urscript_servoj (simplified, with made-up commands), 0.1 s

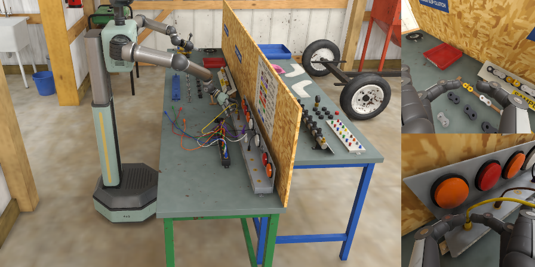R joints 83 15 -120 66 -52 -57 -98, 773 -233 67, 76 -46 -45, -51 -86 2, 6, tips 0 -12 129, 23 101 131, 0 11 130, -23 101 131. L joints 65 87 -76 125 -42 -63 -134, 561 517 227, 73 50 -47, 57 -82 1, 25, tips 0 23 129, 23 -102 129, 0 -20 131, -23 -103 129. Torso joints 822. Base. Camera 419 -2284 1057, 5 87 -49, 100 -6 0
right: servoj([1.4420, 0.2541, -2.0972, 1.1521, -0.9027, -0.9973, -1.7066])
right: rq_move(243)
right: set_thumb([0.000, -0.012, 0.129])
right: set_index([0.023, 0.101, 0.131])
right: set_middle([0.000, 0.011, 0.130])
right: set_ring([-0.023, 0.101, 0.131])
left: servoj([1.1274, 1.5217, -1.3255, 2.1793, -0.7401, -1.0994, -2.3380])
left: rq_move(204)
left: set_thumb([0.000, 0.023, 0.129])
left: set_index([0.023, -0.102, 0.129])
left: set_middle([0.000, -0.020, 0.131])
left: set_ring([-0.023, -0.103, 0.129])
set_torso([0.822])
set_base([0.000, 0.000, 0.0000])

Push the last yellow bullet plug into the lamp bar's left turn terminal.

right: servoj([1.4376, 0.2493, -2.0975, 1.1472, -0.9027, -0.9956, -1.7075])
right: set_thumb([0.000, -0.012, 0.128])
right: set_index([0.023, 0.103, 0.129])
right: set_middle([0.000, 0.012, 0.131])
right: set_ring([-0.023, 0.103, 0.129])
left: servoj([1.1279, 1.5201, -1.3249, 2.1780, -0.7426, -1.0993, -2.3368])
left: set_middle([0.000, -0.020, 0.130])
set_base([0.000, 0.000, 0.0003])
